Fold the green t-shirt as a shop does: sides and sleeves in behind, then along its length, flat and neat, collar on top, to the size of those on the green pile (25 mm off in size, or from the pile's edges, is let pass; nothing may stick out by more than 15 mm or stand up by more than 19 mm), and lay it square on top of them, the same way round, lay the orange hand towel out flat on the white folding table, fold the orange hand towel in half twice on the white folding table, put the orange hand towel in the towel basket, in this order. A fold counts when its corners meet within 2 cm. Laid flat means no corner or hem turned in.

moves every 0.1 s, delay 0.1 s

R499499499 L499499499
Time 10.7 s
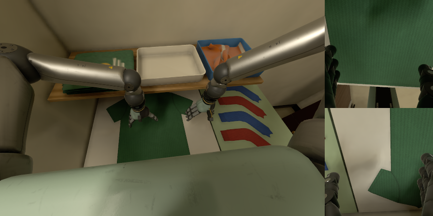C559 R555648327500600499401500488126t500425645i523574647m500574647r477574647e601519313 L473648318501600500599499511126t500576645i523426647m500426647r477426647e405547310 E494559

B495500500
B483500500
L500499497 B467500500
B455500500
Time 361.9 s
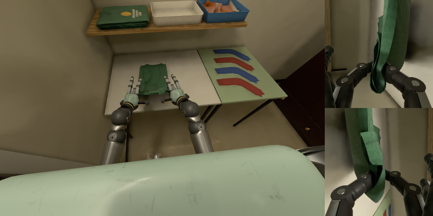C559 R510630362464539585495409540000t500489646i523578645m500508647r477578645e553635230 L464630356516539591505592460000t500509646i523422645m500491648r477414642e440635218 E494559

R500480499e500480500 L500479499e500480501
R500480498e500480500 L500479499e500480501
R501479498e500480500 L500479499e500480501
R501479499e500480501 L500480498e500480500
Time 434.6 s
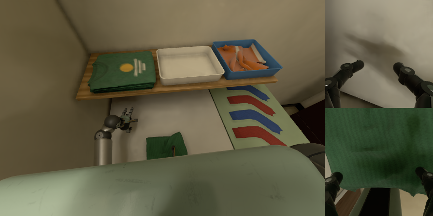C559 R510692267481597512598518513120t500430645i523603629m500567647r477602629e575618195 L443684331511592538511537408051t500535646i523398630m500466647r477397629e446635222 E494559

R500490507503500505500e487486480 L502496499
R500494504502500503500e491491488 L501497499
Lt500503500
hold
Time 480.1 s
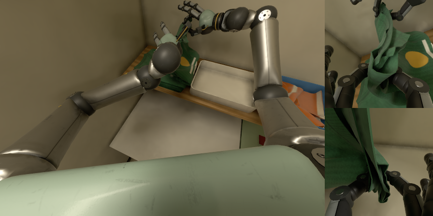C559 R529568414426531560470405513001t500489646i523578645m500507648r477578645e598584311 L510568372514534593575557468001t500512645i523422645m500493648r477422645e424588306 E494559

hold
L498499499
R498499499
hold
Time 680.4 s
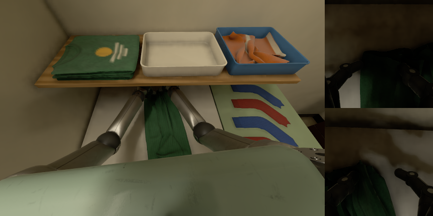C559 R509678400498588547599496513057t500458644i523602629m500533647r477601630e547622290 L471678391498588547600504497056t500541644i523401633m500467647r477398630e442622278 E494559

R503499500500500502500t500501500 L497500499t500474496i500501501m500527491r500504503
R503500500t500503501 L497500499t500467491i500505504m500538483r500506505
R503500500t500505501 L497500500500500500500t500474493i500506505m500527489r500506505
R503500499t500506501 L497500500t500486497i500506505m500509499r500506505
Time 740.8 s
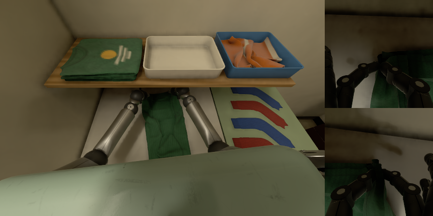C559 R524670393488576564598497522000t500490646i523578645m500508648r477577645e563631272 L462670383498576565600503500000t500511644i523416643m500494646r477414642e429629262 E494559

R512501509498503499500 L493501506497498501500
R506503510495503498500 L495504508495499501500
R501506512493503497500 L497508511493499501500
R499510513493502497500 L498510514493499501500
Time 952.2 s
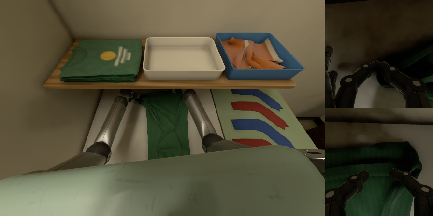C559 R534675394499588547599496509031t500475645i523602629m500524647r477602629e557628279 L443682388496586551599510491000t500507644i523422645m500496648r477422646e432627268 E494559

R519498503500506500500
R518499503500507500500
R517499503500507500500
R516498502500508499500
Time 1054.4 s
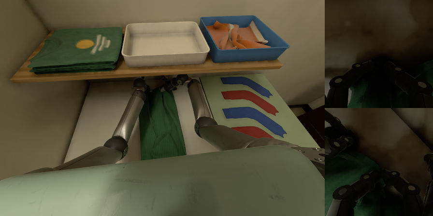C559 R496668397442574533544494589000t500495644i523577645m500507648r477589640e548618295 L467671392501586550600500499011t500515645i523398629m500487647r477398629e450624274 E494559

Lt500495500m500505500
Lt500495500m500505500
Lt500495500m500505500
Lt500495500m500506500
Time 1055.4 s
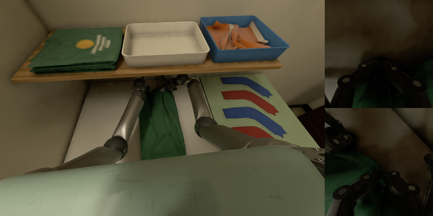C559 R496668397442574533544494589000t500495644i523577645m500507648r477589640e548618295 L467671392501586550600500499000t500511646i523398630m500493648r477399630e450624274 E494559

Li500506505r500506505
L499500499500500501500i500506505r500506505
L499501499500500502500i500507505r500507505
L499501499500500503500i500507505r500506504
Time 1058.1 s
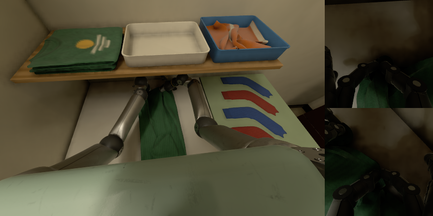C559 R496668396442574533544494589000t500495644i523577645m500507648r477589640e548618295 L465664390492586550600509501000t500510646i523416643m500493648r477423645e445623276 E494559

L497492498
L498494498500499500500
hold
hold
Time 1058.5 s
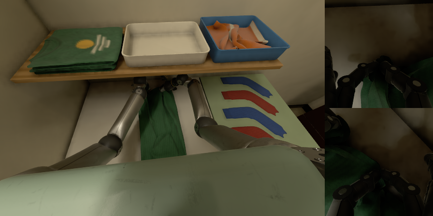C559 R496668396442574533544494589000t500495644i523577645m500507648r477589640e548618295 L464662390491586550600509502000t500510646i523416643m500493648r477423645e444623276 E494559

hold
L497492499
L494486498501500500500
L492483498502500500500
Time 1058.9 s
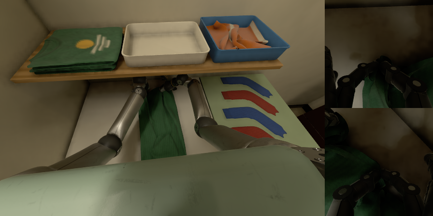C559 R496668396442574533544494589000t500495644i523577645m500507648r477589640e548618295 L462659390491586550600509503000t500510646i523416643m500493648r477423645e443623276 E494559

L491485497502500500500
L490487497502500500500
L488490497503500500500
L486494496502501500500
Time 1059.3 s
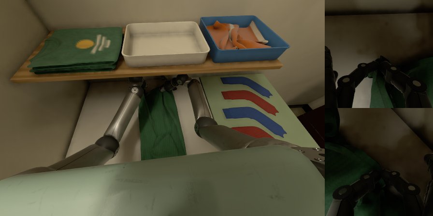C559 R496668396442574533544494589000t500495644i523577645m500507648r477589640e548618295 L458654389491584553600509503000t500510646i523416643m500493648r477423645e440624274 E494559

L485498494
L483500492500501500500
L481501491500502500500
L481502490
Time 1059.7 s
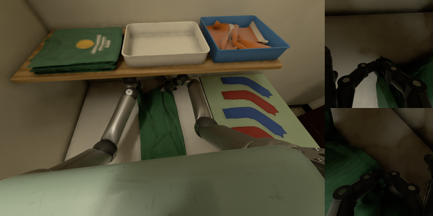C559 R496668396442574533544494589000t500495644i523577645m500507648r477589640e548618295 L451654386492584554600509500000t500510646i523416643m500493648r477423645e438626269 E494559

L482503490500501500500
L483503491500501500500
L484505491499502500500
L486506492
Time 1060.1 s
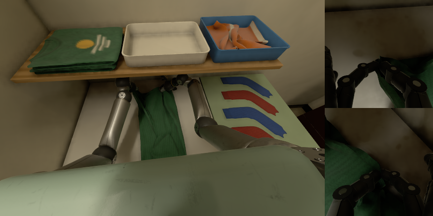C559 R497668396442574533544494589000t500495644i523577645m500507648r477589640e548618295 L444655383493584554600509499000t500510646i523416643m500493648r477423645e438628266 E494559

L487508492498501500500
L489508493498501500500
L489509493498501500500
L490510493498501501500
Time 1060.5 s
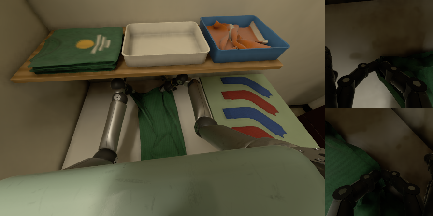C559 R496668396442574533544494589000t500495644i523577645m500507648r477589640e548618295 L438660380495586551600508496000t500510646i523416643m500493648r477423645e440630262 E494559

L491508494
L494505496
hold
hold
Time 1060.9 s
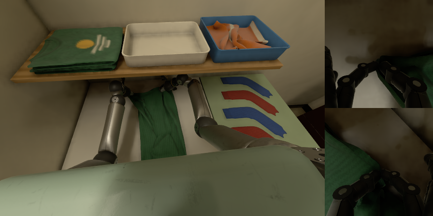C559 R497668396442574533544494589000t500495644i523577645m500507648r477589640e548618295 L436662378494586550599509496000t500510646i523416643m500493648r477423645e440630261 E494559

hold
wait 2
L501499499
hold
hold
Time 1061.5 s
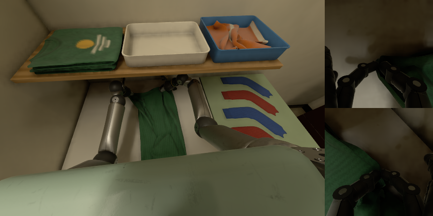C559 R497668396442574533544494589000t500495644i523577645m500507648r477589640e548618295 L436662378494586550599509496000t500510646i523416643m500493648r477423645e439630260 E494559

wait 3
L498500499
L496500498
L495501498
L495502498500501499500
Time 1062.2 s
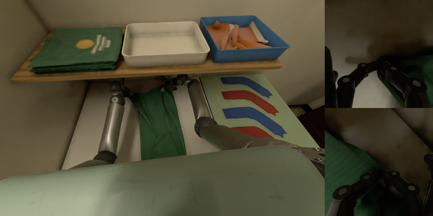C559 R497668396442574533544494589000t500495644i523577645m500507648r477589640e548618295 L435663378494586550599509496000t500510646i523416643m500493648r477423645e440630260 E494559

L494502498
L495502498
L495502498
L496501498
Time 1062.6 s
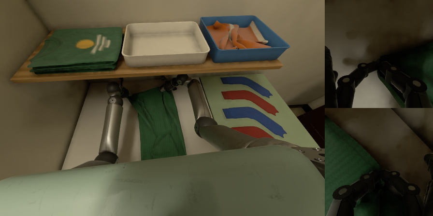C559 R497668396442574533544494589000t500495644i523577645m500507648r477589640e548618295 L432664378495586550600508495000t500510646i523416643m500493648r477423645e441631260 E494559

L497500499
hold
hold
hold
R500499499501500500500 L504496501
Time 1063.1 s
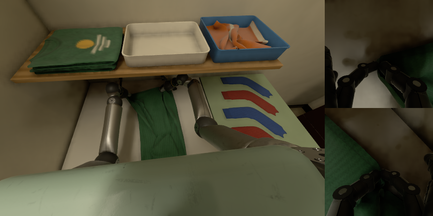C559 R496668396442574533544494589000t500495644i523577645m500507648r477589640e548618295 L431665378495586550600508495000t500510646i523416643m500493648r477423645e441631259 E494559

L508492503500499500500
R500500499 L509491504500498500500
R500500500 L510491505501498500500
L511491505
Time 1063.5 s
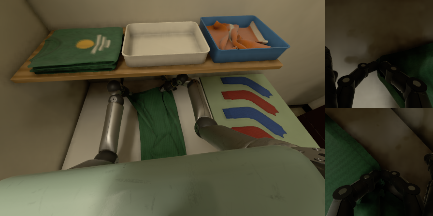C559 R496668397442574534544494589000t500495644i523577645m500507648r477589640e548618295 L434662379494586550600508497000t500510646i523416643m500493648r477423645e440630262 E494559

R499499499 L511490505501499501500
R499499499500501500500 L512491505501499501500
R499500499 L513490506501498500500
R499500499 L514489506
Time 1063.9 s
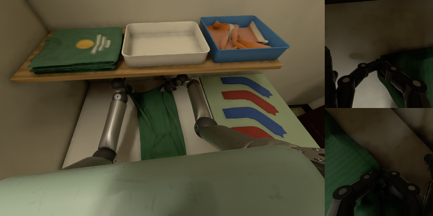C559 R496668397442574534545494589000t500495644i523577645m500507648r477589640e548618295 L439659382493586551600509499000t500510646i523416643m500493648r477423645e438629264 E494559

R499500499 L514489506502499500500
L515490506502499500500
R499499499 L516491506502498500500
R499500500 L517492506
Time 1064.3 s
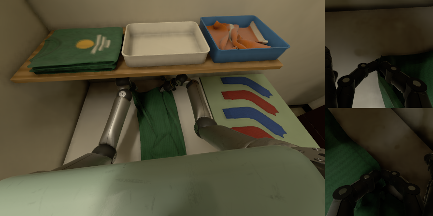C559 R496669397442574534545494589000t500495644i523577645m500507648r477589640e548618295 L445654385492584553600509501000t500510646i523416643m500493648r477423645e438627268 E494559

R499500500 L517494506501499500500e498495510
L517495505501498500500e499495510
R499499499 L517496504501498500500
R499500499 L517497504501499500500
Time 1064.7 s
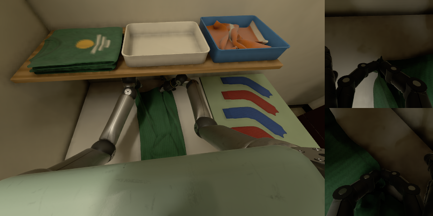C559 R495669397442574534545494589000t500495644i523577645m500507648r477589640e548618295 L453652388490583554599509504000t500510646i523416643m500493648r477423645e437625273 E494559

R499500499 L516498505501499500500
L515499505
R499499500 L515500504
R499500499 L513502504
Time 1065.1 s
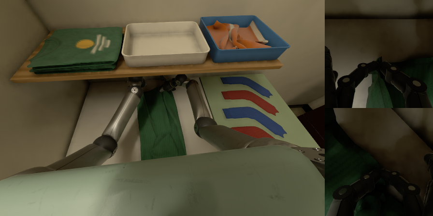C559 R495669397442574534545494589000t500495644i523577645m500507648r477589640e548618295 L460652390489583555599509506000t500510646i523416643m500493648r477423645e440623276 E494559

R499500499 L513503503
L512504503
L511504503
L507502502
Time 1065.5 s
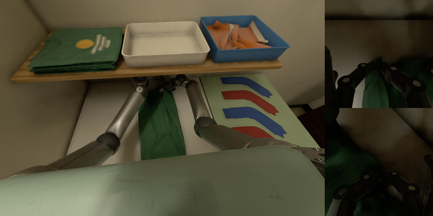C559 R495670397442574534545494589000t500495644i523577645m500507648r477589640e548618295 L466654392489583555599509506000t500510646i523416643m500493648r477423645e443621278 E494559

hold
R500499499
hold
hold
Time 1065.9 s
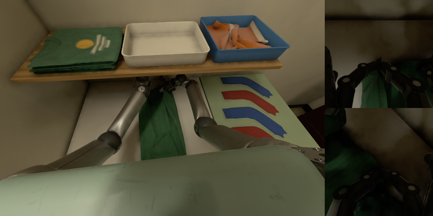C559 R495670397442574534545494589000t500495644i523577645m500507648r477589640e548618295 L467654393490583555599509506000t500510646i523415643m500493648r477423645e443621278 E494559

hold
R500499500t500529481i500502500m500454462
R501499501t500516490i500509496m500469479r500504497
R501499501t500497498i500515492m500495494r500507495
R501499501t500487501i500521486m500510499r500513490
R501499501t500485502i500518487m500511499r500512490
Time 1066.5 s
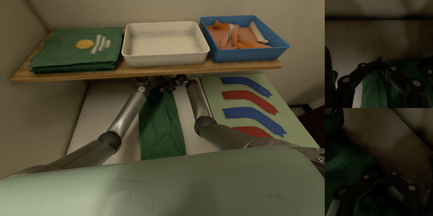C559 R495670398442574534545494589000t500494643i523588640m500508647r477592638e548617296 L467654393490583555599509506000t500510646i523415643m500493648r477423645e443621278 E494559

R501499501t500485502m500512500r500508493
R501499501t500492501m500506500
Rt500498500m500501500r500504496
Rt500501500
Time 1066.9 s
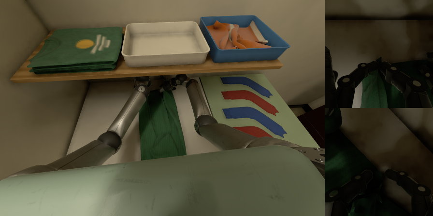C559 R495670399442574534545494589021t500480645i523602630m500518646r477599633e548617297 L467654393490583555599509506000t500510646i523415643m500493648r477423645e443621278 E494559

Rt500502500r500503498
hold
Rr500504496
R500497498t500498500m500502500r500502498
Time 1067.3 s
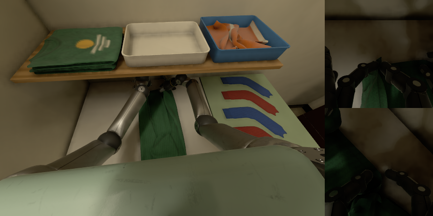C559 R495670399442574534545494589019t500481645i523602629m500517646r477601631e548617297 L467654393490583555599509506000t500510646i523415643m500493648r477423645e443621278 E494559

R501489499499501500500t500496500m500504500 L500500500501500500500
R501482500499503499500 L501501500
R502482500499505498500 L502501500
R504487498498507498500 L503501500
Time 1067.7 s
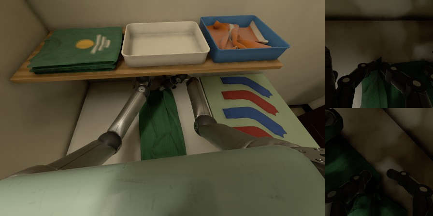C559 R496664399445575536549494587025t500478645i523602629m500521646r477602629e547617296 L467655393489583555599509506000t500510646i523415643m500493648r477423645e443621278 E494559

R506490497498508498500 L503501500
R509491496499509497500 L503501500
R511492495499510497500 L504501501
R513494493498510497500 L504502501
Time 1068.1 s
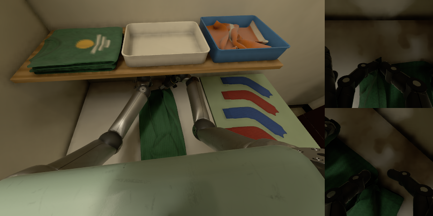C559 R500661398452578540558494581026t500477645i523602629m500521646r477602629e546620292 L468655394489583555599509506000t500510646i523415643m500493648r477423645e444621279 E494559

R514495492498510497500 L504502500
R514495492498511497500 L503502500
R512496492498512497500 L503502500
R509497492498512497500 L503503500
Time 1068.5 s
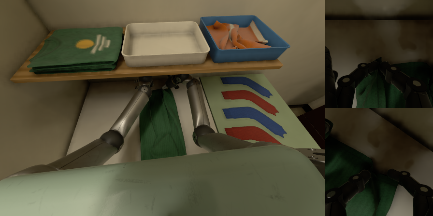C559 R506659395464581545572494569026t500477645i523602629m500521646r477602629e546624285 L470657394489583555599509506000t500510646i523415643m500493648r477423645e446620279 E494559

R508498492498512498500 L503503500
R507499491498511499500 L503502501
R506498492498511499500 L503502501
R505499492498511498500 L503502500
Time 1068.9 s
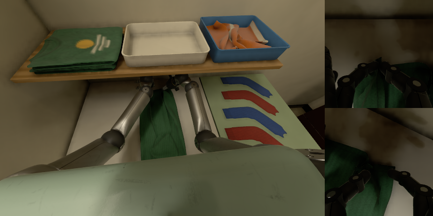C559 R510659392473584548583495556026t500477645i523602629m500521646r477602629e549627281 L472659395489583555599509506000t500510646i523415643m500493648r477423645e447620280 E494559

R505498492498510498500 L503502500
R504499492498510498500 L503502500
R503499493499509499500 L502502500
R503499493499509499500 L502502500
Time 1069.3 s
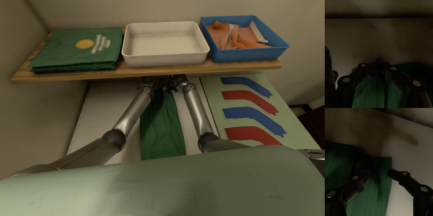C559 R511659389482585549589494544026t500477645i523602629m500521646r477602629e552628279 L473660395489583555599509506000t500510646i523415643m500493648r477423645e448620280 E494559

R502498493498508499500 L502502500
R502498493498507499500 L501501500
R501499495499505499500
L500500499
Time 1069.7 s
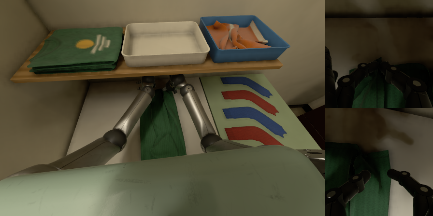C559 R512658387488587548594494534026t500477645i523602629m500521646r477602629e555628279 L474661396489583555599509506000t500510646i523415643m500493648r477423645e449619280 E494559

hold
hold
hold
L502500500
L504502502
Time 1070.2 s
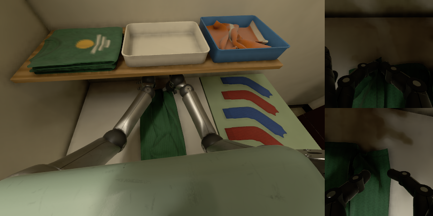C559 R513659387489587548594493533026t500477645i523602629m500521646r477602629e556628279 L474661396489583555599509506000t500510646i523415643m500493648r477423645e449619280 E494559

L506504503
L506505502
L505506502
L505507502501499499500
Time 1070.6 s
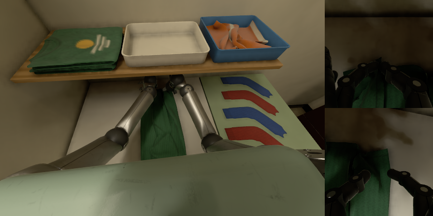C559 R513659387489587548594493533026t500477645i523602629m500521646r477602629e556628279 L477664398489583555599509506000t500510646i523415643m500493648r477423645e452618282 E494559

L505507502
L504507501500500500500
L503506501
L502506500
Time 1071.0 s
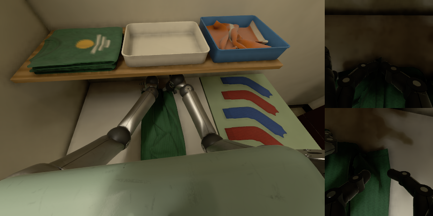C559 R513659387489587548594493533026t500477645i523602629m500521646r477602629e556628279 L478667399489583555599509506000t500510646i523415643m500493648r477423645e453617282 E494559

hold
L501500499
hold
L500499499
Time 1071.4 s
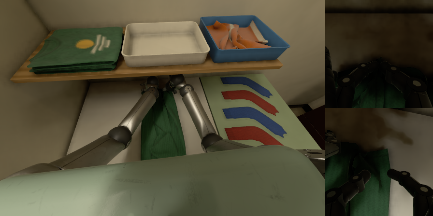C559 R513659387489587548594493533026t500477645i523602629m500521646r477602629e556628279 L479669399489582556599509506000t500510646i523415643m500493648r477423645e454617283 E494559

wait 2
L498499498
L496499497
L495499496
L495500496
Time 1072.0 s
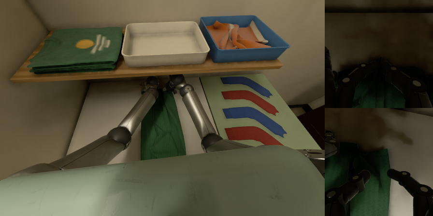C559 R513659387489587548594493533026t500477645i523602629m500521646r477602629e556628279 L478668398489582556599508506000t500510646i523415643m500493648r477423645e454618282 E494559

L494501497
L494501497
L495500497
L497501498e495500501
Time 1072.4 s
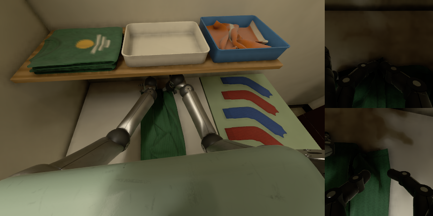C559 R513659387489587548594493533026t500477645i523602629m500521646r477602629e556628279 L476669397489582556599508506000t500510646i523415642m500493648r477423645e453619281 E494559

L498500499e496499502
hold
L499499499500501500500
hold
